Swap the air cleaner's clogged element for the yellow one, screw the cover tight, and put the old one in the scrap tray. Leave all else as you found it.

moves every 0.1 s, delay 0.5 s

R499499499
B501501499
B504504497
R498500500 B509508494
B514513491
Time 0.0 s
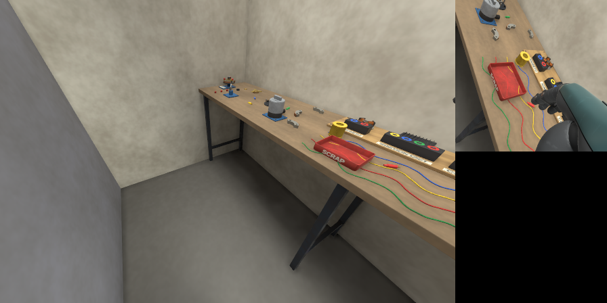C536 R594521302500600501535499594096t515488623i521606624m504606625r487607622l472604602e615520217 E520536

B518518487
B522522484
B527526481
B531529478
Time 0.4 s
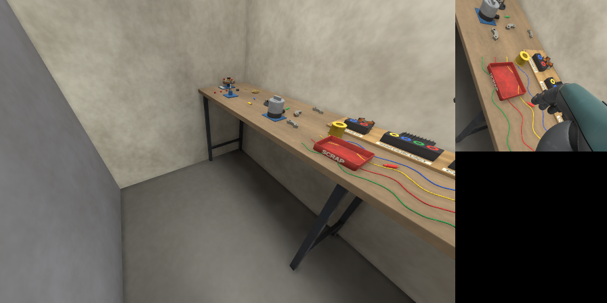C536 R594521302500600501535499594096t515488623i521606624m504606625r487607622l472604602e615520218 E520536

B535533475
B539536473
B542539471
B545541469
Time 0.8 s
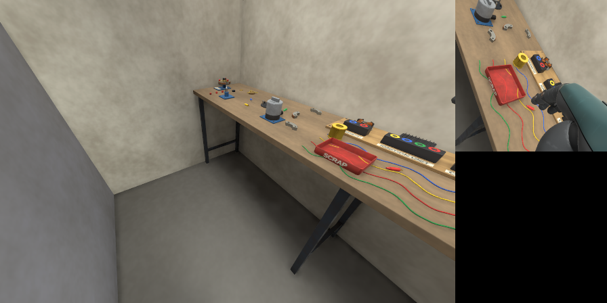C536 R594521302500600501535499594096t515488623i521606624m504606625r487607622l472604602e615520218 E520536

B548544467
R499499499 B551547465
B553549463
B555550461
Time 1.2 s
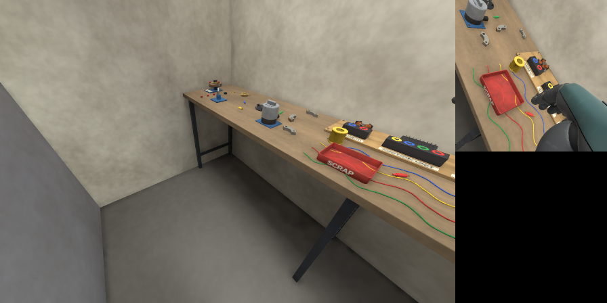C536 R594521302500600501535499594096t515488623i521606624m504606625r487607622l472604602e615520218 E520536

B557552460
B559553460
B559554459
B559554459
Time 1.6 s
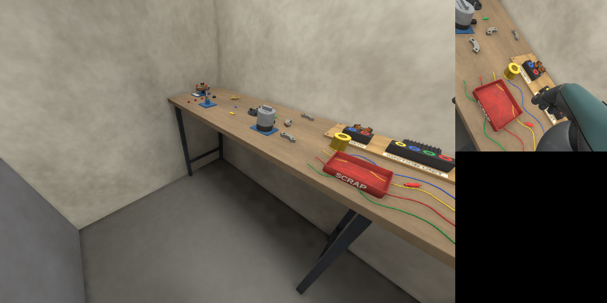C536 R594521302500600501535499594096t515488623i521606624m504606625r487607622l472604602e616520216 E520536

B559554459
B559553459
B559553459
B557552460
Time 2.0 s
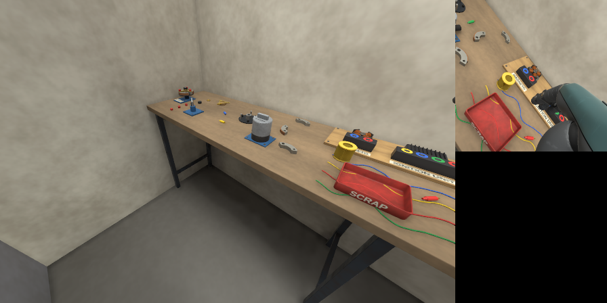C536 R594521302500600501535499594096t515488623i521606624m504606625r487607622l472604602e615520217 E520536

B556551462
B554549463
B552547464
B549545465
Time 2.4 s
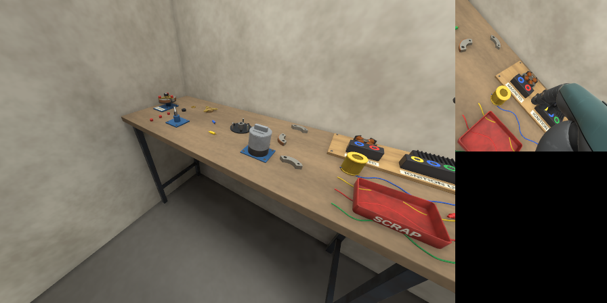C536 R594521302500600501535499594096t515488623i521606624m504606625r487607622l472604602e615520217 E520536

B546543468
B543540470
B540537472
B536534474
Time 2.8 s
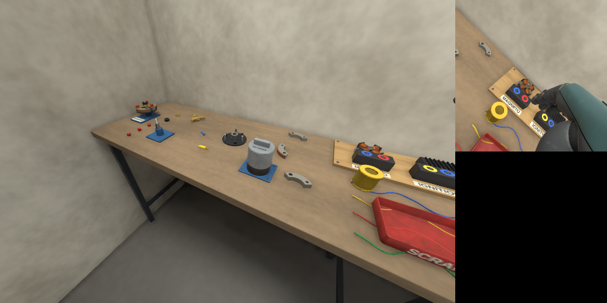C536 R594521302500600501535500594096t515488623i521606624m504606625r487607622l472604602e615520217 E520536

B532531477
B528527480
B524523483
B520518486
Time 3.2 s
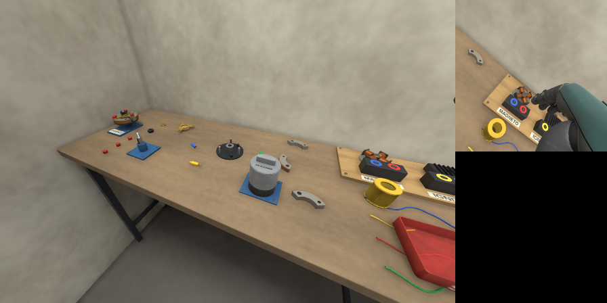C536 R594521301500600501535500594096t515488623i521606624m504606625r487607622l472604602e615520217 E520536

B515514490
B510510493
B506506496
hold
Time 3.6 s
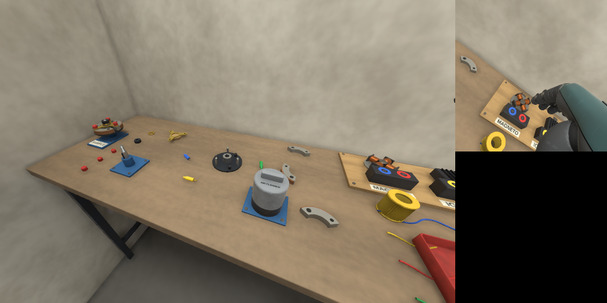C536 R594521301500600501535500594096t515488623i521606624m504606625r487607622l472604602e616520216 E520536

hold
hold
hold
hold
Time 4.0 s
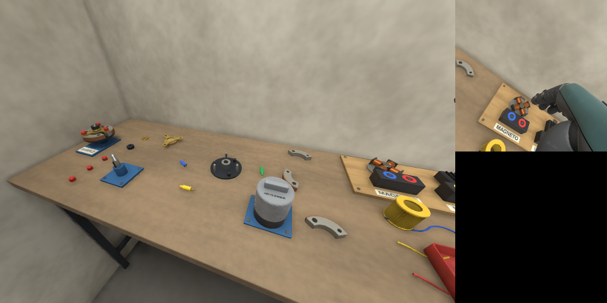C536 R594521301500600501535500594096t515488623i521606624m504606625r487607622l472604602e615520217 E520536

E493502
E471507
E438514
E404521
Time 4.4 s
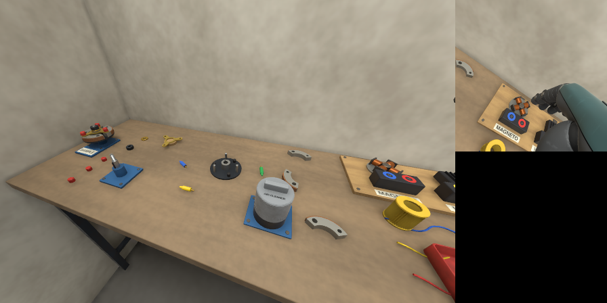C536 R594521302500600501535499594096t515488623i521606624m504606625r487607622l472604602e615520217 E520536

E382526
E377528
E393525
E425517
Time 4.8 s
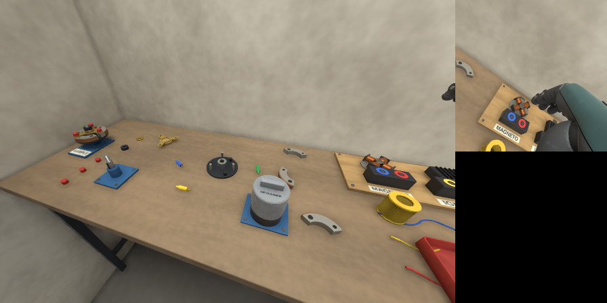C537 R587520309500600501527499596096t515488623i521606624m504606625r487607622l472604602e615520227 E515537

hold
hold
hold
hold
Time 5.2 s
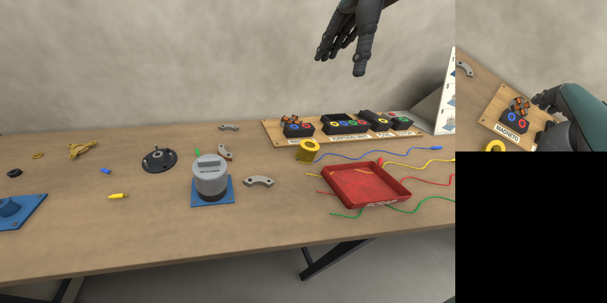C543 R541518340500600500480500598096t515488623i521606624m504606625r487607622l472604602e603517280 E488543

hold
hold
R492504493
R483509487
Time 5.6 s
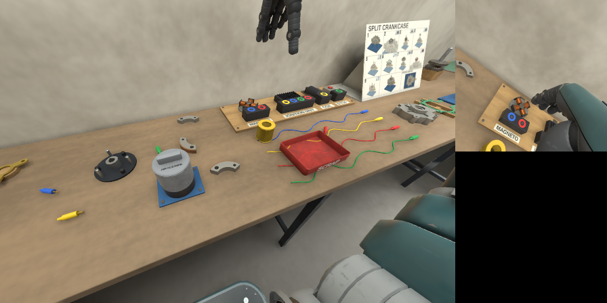C545 R524517345500600500466499594096t515488623i521606624m504606625r487607622l472604602e595517294 E480545

R470517477
R460523470
R452527465e488490504
R449528463e483485505
R449529462e477482507
R449530462e472482509
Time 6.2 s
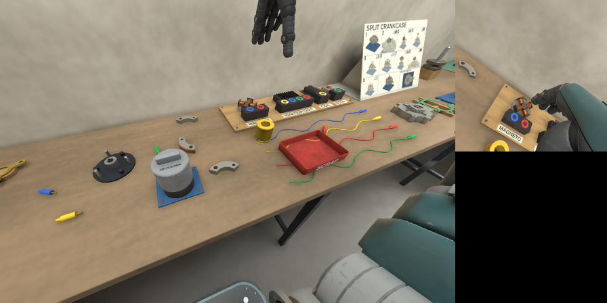C545 R521519343499600500466499594096t515488623i521606624m504606625r487607622l472604602e594517295 E480545

R449530462e466480509
R449530462e460478508
R451528464
R455526467
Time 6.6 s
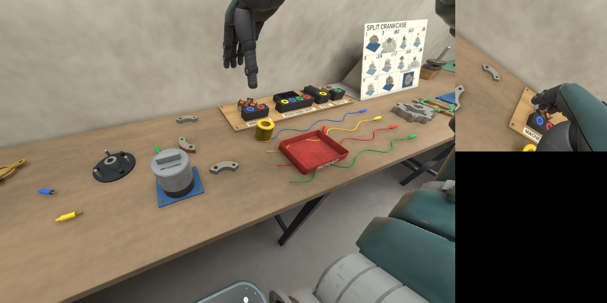C545 R501531329500600501466499594096t515488623i521606624m504606625r487607622l472604602e586511298 E480545

R466520475
R477513483
R489506491
hold
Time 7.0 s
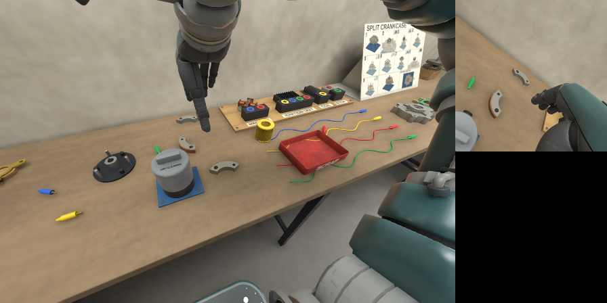C545 R481543314500600500466500594096t515488623i521606624m504606625r487607622l472604602e570501301 E480545

hold
hold
hold
hold
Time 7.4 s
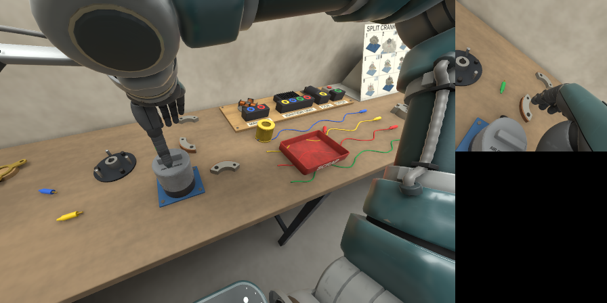C545 R469551305500600500466500594096t515488623i521606624m504606625r487607622l472604602e559498302 E480545

R499499498
hold
R499499498501500500500
hold
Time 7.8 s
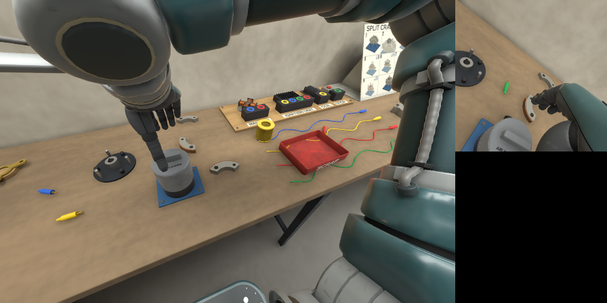C545 R469551305500600500466500594096t515488623i521606624m504606625r487607622l472604602e559498302 E480545

hold
R499501499500512500500e490491493
R499503500500527500500
R499505500500543499500
R499507500500554499500e451477480
R499508501500560499500e446480479
R499508501500562499500e448487482
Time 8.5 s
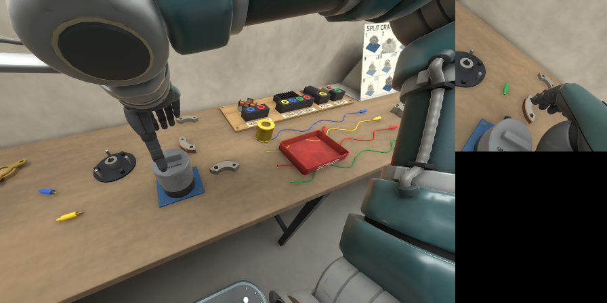C545 R469551305499600501466499594096t515488623i521606624m504606625r487607622l472604602e557496301 E480545

R500507502500562499500e453495488
R500507502500562500500e459501493
R500508502500561500500e466505498
R500508501500559499500e471505496
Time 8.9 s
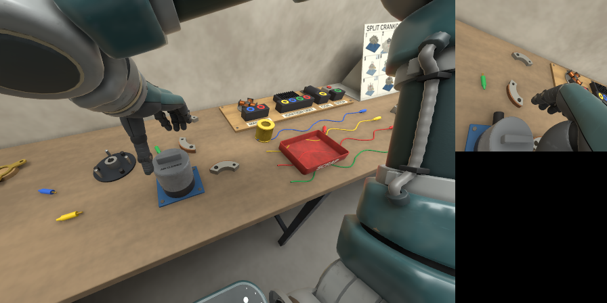C545 R469553305500600500528500596096t515488623i521606624m504606625r487607622l472604602e539487294 E480545

R500506500500549499500e473497482
R499504500500536499500e475491470
R499501499500519500500e483492476
R499500499500507500500
